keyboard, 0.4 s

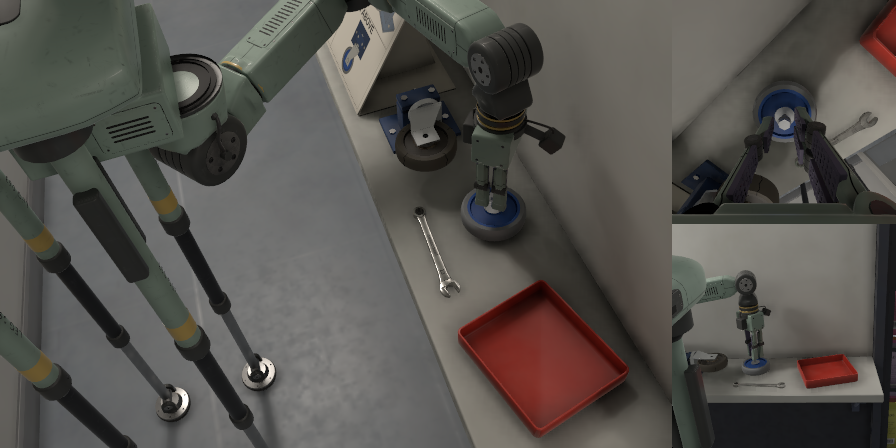R 135 792 662, 0 100 0, -44 0 -90, 26. Camera 863, -11 78 61, 99 13 0

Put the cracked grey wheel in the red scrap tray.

> a14 r22 w16 e7 z40
